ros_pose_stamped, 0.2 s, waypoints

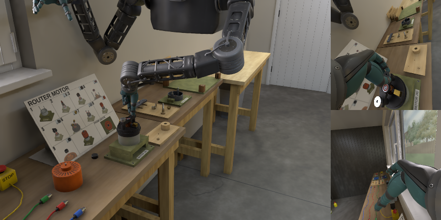R 475 -318 1425, 56 55 -62, 83 -40 39, 96, tips 15 -12 123, 21 106 124, 4 106 125, -13 107 122. L 347 -86 1025, 0 0 -100, 73 69 0, 13, tips 15 -32 124, 23 -60 125, 6 -60 125, -10 -43 56. Base. Camera 1327 596 1548, -81 -43 -40, -47 88 -1
right_pose: {position: {x: 0.4751, y: -0.3179, z: 1.4255}, orientation: {x: -0.715, y: -0.545, z: -0.434, w: 0.055}}
right_gripper: {position: 0.0960}
right_thumb: {thumb_x: 0.0150, thumb_y: -0.0120, thumb_z: 0.1231}
right_index: {index_x: 0.0211, index_y: 0.1057, index_z: 0.1242}
right_middle: {middle_x: 0.0040, middle_y: 0.1063, middle_z: 0.1253}
right_ring: {ring_x: -0.0125, ring_y: 0.1067, ring_z: 0.1216}
left_pose: {position: {x: 0.3470, y: -0.0863, z: 1.0247}, orientation: {x: 0.397, y: 0.918, z: 0.001, w: 0.001}}
left_gripper: {position: 0.0132}
left_thumb: {thumb_x: 0.0150, thumb_y: -0.0321, thumb_z: 0.1242}
left_index: {index_x: 0.0233, index_y: -0.0604, index_z: 0.1251}
left_middle: {middle_x: 0.0061, middle_y: -0.0603, middle_z: 0.1252}
left_ring: {ring_x: -0.0099, ring_y: -0.0432, ring_z: 0.0557}
base: {forward: 0.0000, left: 0.0000, turn_left: 0.000}

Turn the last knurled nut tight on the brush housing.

right_pose: {position: {x: 0.4750, y: -0.3179, z: 1.4254}, orientation: {x: -0.717, y: -0.545, z: -0.432, w: 0.055}}
right_thumb: {thumb_x: 0.0149, thumb_y: -0.0120, thumb_z: 0.1231}
left_pose: {position: {x: 0.3462, y: -0.0869, z: 1.0245}, orientation: {x: 0.767, y: 0.642, z: 0.003, w: 0.003}}
left_gripper: {position: 0.0000}
left_thumb: {thumb_x: 0.0169, thumb_y: -0.0490, thumb_z: 0.1184}
left_index: {index_x: 0.0218, index_y: -0.0518, index_z: 0.1225}
left_middle: {middle_x: 0.0058, middle_y: -0.0524, middle_z: 0.1219}
left_ring: {ring_x: -0.0098, ring_y: -0.0424, ring_z: 0.0562}
base: {forward: 0.0003, left: 0.0000, turn_left: 0.000}
